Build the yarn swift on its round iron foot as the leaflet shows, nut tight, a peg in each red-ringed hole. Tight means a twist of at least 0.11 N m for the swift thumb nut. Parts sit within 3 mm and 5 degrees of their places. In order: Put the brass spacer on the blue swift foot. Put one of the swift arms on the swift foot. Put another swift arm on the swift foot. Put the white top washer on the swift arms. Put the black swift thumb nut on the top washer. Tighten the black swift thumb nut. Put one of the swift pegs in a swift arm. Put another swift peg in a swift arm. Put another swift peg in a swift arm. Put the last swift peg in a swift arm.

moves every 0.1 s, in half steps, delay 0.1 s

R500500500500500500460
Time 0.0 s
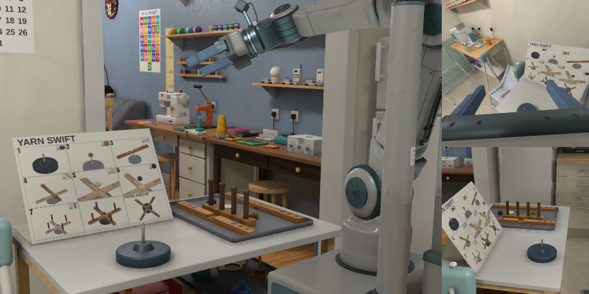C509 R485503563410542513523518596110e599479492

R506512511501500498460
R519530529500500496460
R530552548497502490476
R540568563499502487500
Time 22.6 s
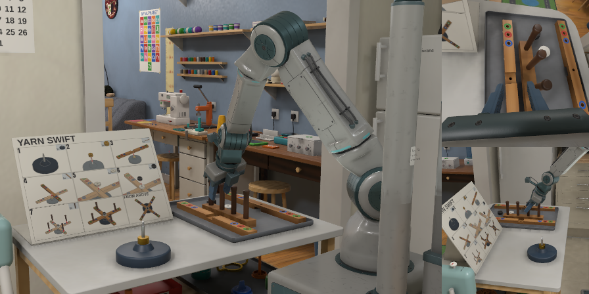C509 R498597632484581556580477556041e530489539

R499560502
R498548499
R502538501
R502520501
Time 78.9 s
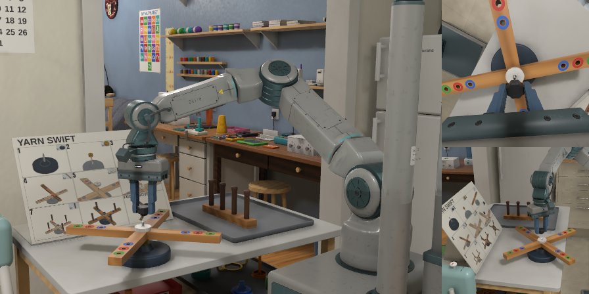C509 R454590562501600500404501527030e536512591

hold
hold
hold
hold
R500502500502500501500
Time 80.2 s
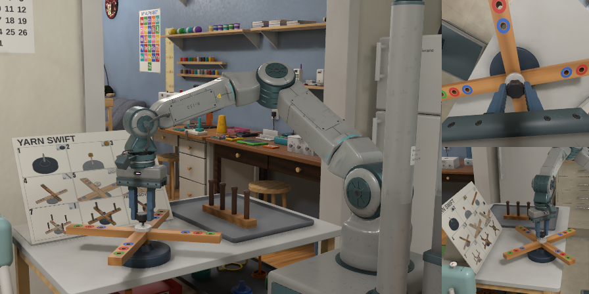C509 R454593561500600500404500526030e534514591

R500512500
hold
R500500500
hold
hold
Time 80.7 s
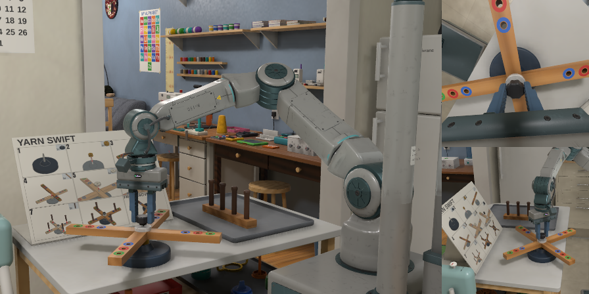C509 R454595561500600500404500526030e534514591

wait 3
R499500502500544500504
R499500502499590502500
R499500502501610503500
R499500502502610501500
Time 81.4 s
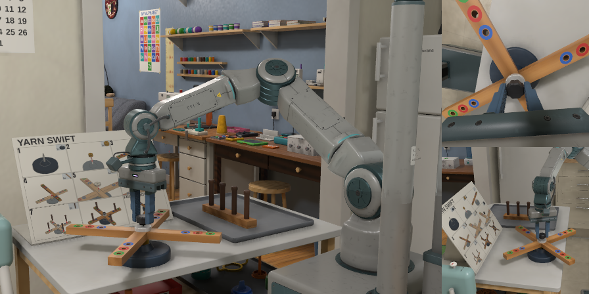C509 R454595561500600500422500563030e534512589

R499500502502610501500
R499500502502610501500
R499500502502610501500
R499500502502610501500
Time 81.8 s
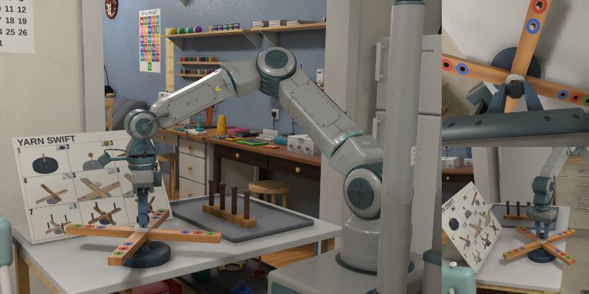C509 R454595561500600500491500600030e534505582

R499500502502610501500
R499500502502612501500
R499500502502612501500
R499500502502610501500
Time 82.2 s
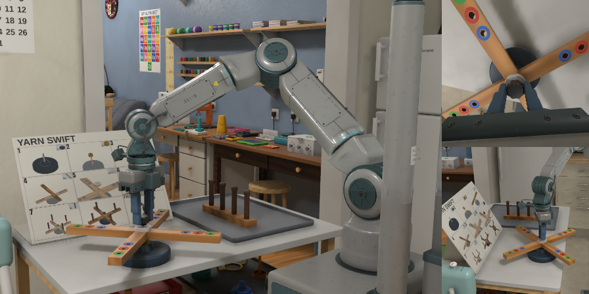C509 R454595561500600500565500576030e533500575

R499500502502610501500e497486475
R499500502502610501500e496494488
R499500502502610501500e498498495
R499500502502610501500e499502502
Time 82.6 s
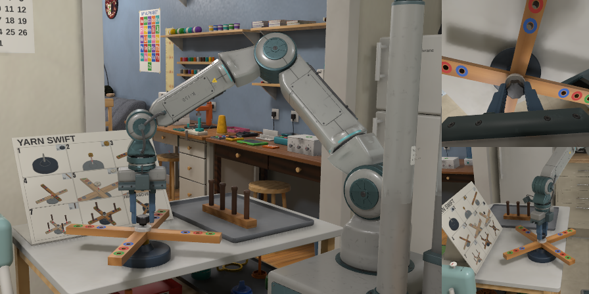C509 R454595561500600500600500496030e532497569

R499500502502610501500e500504504
R499500502500610500500e499500497
R499500502500610500500
R499500502502604501500
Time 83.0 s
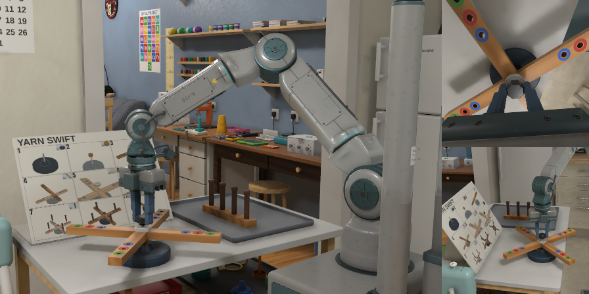C509 R454595561500600500574500432030e532497570

R499500502502566501500
R501500503500526500500
hold
hold
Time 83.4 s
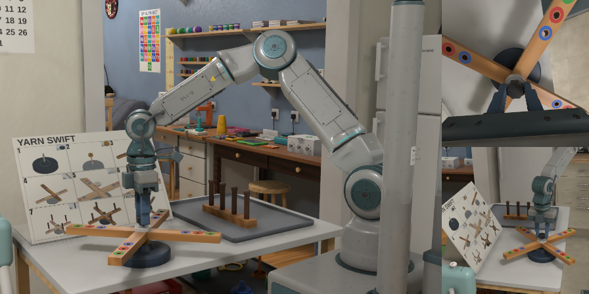C509 R454595561500600500541500409030e532495565

R501500503502498501512
hold
hold
hold
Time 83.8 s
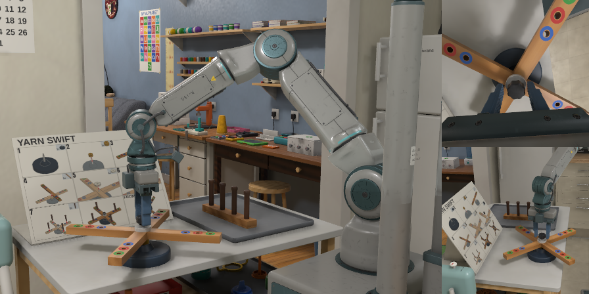C509 R454595561500600501542501409042e532495565

R501500498501492498500
R501500498501456498500
R500500500498418499500
R499498502498396499500
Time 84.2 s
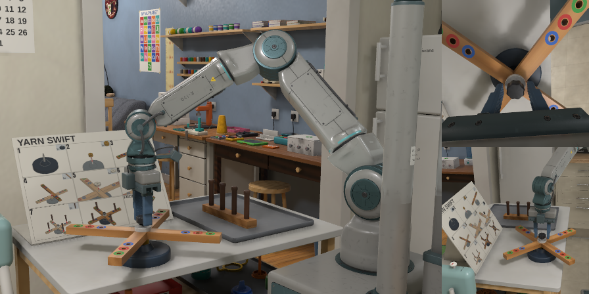C509 R454595561501600501560500420042e532496566

R499500502500392500500
R499500497500392500500e504522538
R501500498500392500500
R499500502500392500500
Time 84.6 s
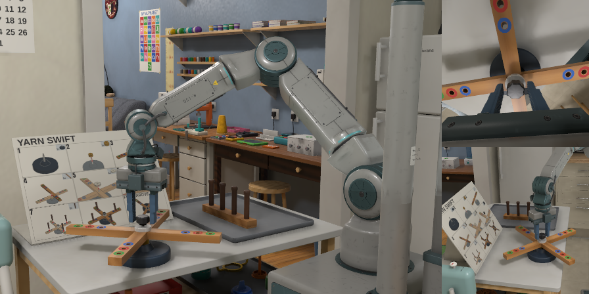C509 R454595561500600500599500485042e533499573

R500500500501392498500
R500500500501392498500
R500500500498392499500
R500500500498392499500
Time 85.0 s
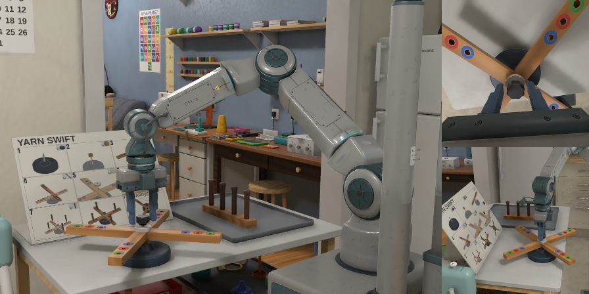C509 R454595561500600501580499560042e533504580

R500500500500392500500
R500500500500392500500e501532535
R500500500501392498500
R500500500501394498500
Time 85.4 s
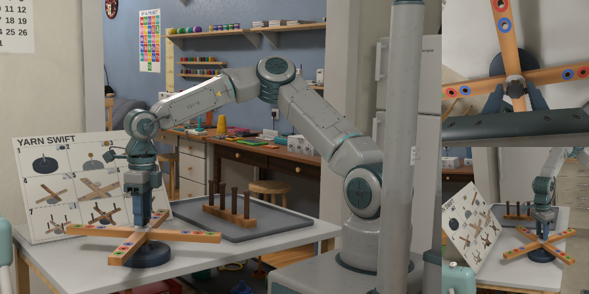C509 R454595561500600501515499599042e534510587

R500500500500394500500
R500500500498392499500
R500500500498392499500e498538527
R500500500501392498500
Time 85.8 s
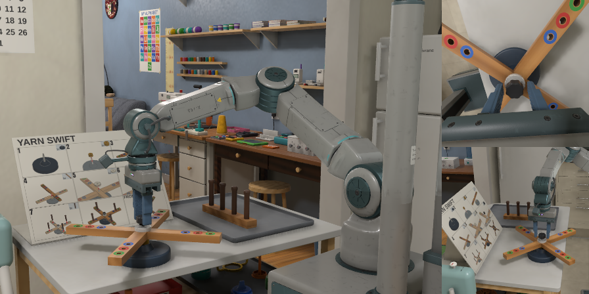C509 R454595561500600500441500581042e534517593

R502500501501392498500
R500500500500392500500
R500500500500392500500e497536518
R500500500501392498500
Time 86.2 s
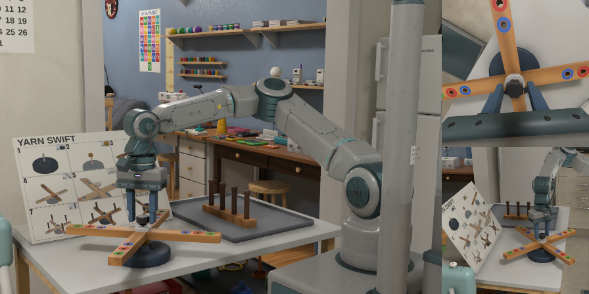C509 R454595561500600500401500515042e533524597

R500500500501392498500
R500500500501392498500
R503500499501392498500e495532513
R500500500498392499500
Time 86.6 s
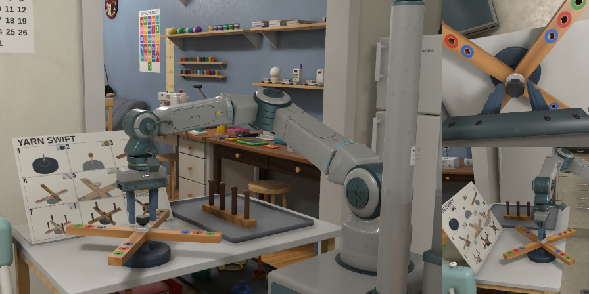C509 R454595561500600501420501441042e533530600

R500502500498400499500
R500500500500436500500
hold
R500500500501496498500
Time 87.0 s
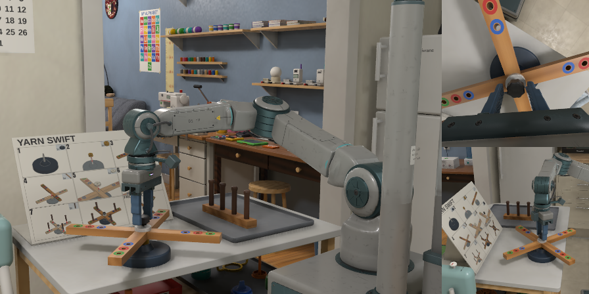C509 R454595561500600500465500406042e532535602

hold
R500500500500500500500
R500500500500500500483
hold
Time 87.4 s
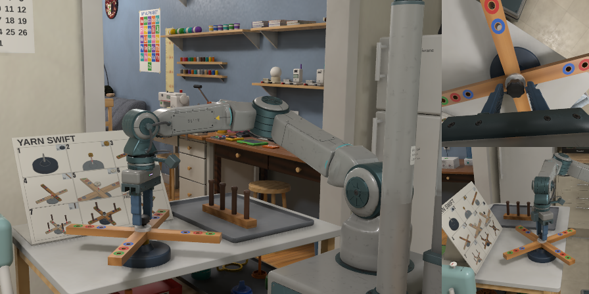C509 R454595561500600500466500406040e532535602

hold
hold
R500500500500508500493
R500500500502544501504
R500500500502584501500e504484495
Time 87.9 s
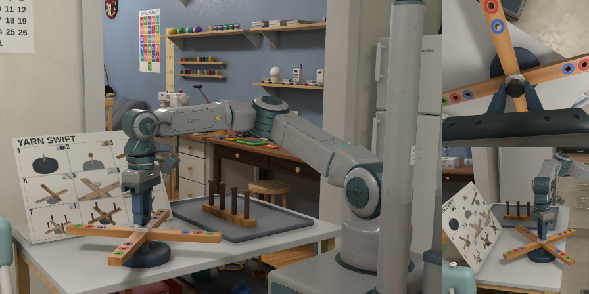C509 R454595561501600500464500407030e532535602

R500500500502606501500
R500500500500610500500
R500500500502610501500
R500500500502610501500
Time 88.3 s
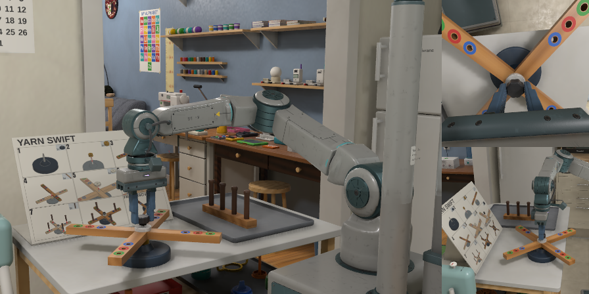C509 R454595561501600500413501451030e532530600

R500500500502610501500e503472486
R500500500499610502500
R498500499501610503500
R498500499502610501500
